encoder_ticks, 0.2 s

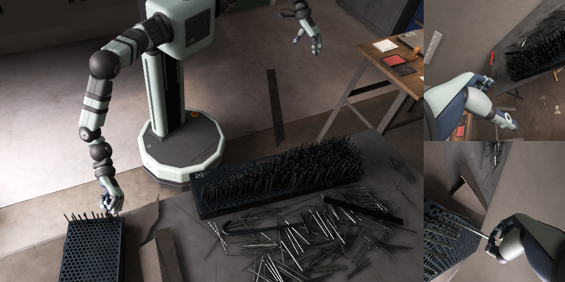R joints 128 58 -40 81 -42 29 -96, 420 -706 185, 27 -77 -58, 96 27 9, 0, tips 14 33 91, 16 45 92, 5 37 57, -8 35 51. L joints 152 41 48 113 60 -8 -23, 504 220 409, 0 0 -100, -100 0 0, 81, tips 13 10 103, 18 -89 104, 3 -89 105, -11 -90 102. Torso joints 623. Base. Camera 987 -880 1161, -42 49 -76, 73 68 4
3502,2705,1588,2973,1568,2380,956,0,14,33,91,16,45,92,5,37,57,-8,35,51,3776,2513,2589,3335,2727,1961,1789,81,13,10,103,18,-89,104,3,-89,105,-11,-90,102,623,0,0,2048

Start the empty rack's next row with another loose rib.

3495,2707,1593,2973,1570,2377,957,0,15,36,89,17,42,90,5,37,58,-8,34,51,3776,2513,2589,3334,2727,1961,1789,81,13,10,103,18,-89,104,3,-89,105,-11,-90,102,623,0,0,2048
